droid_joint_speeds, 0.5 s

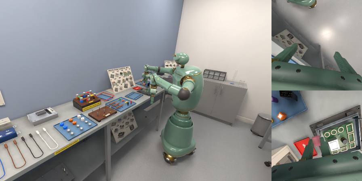R joints 90 54 -70 111 132 -128 53, 491 -265 96, 0 -1 -100, -74 67 -1, 21. L joints 101 72 -78 121 136 -122 92, 433 331 123, 1 0 -100, -1 100 0, 110. Torso joints 226. Base. Camera 535 1407 627, 4 -93 -37, -100 -7 7

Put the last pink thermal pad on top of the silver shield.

[0.00, -0.36, -0.06, 0.01, -0.05, -0.03, 0.10, 1.00, 0.00, 0.00, 0.00, 0.00, 0.00, 0.00, 0.00, 0.00, 0.000, 0.000, 0.000, 0.000]
